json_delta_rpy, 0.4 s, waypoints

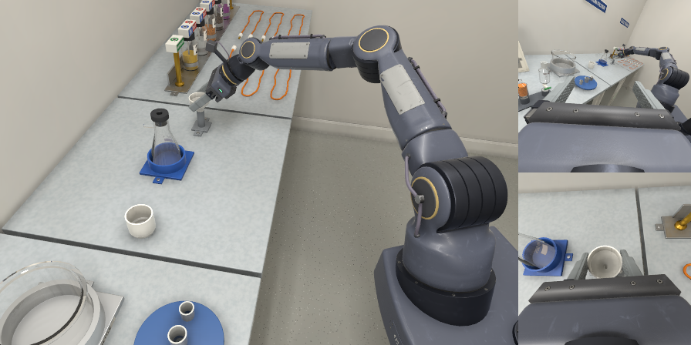R 409 -807 91, 70 -25 -67, -33 -94 0, 57. L 423 181 260, 15 -99 -7, -96 -16 24, 110. Camera 494 124 664, -21 -71 -67, -97 26 4

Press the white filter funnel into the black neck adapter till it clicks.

{"right": {"position": {"x": 0.5, "y": 0.4, "z": 16.4}, "rotation": {"roll": 0.0, "pitch": -0.1, "yaw": -0.1}, "grip": 0.43}, "left": {"position": {"x": 0.1, "y": -0.1, "z": -0.1}}}
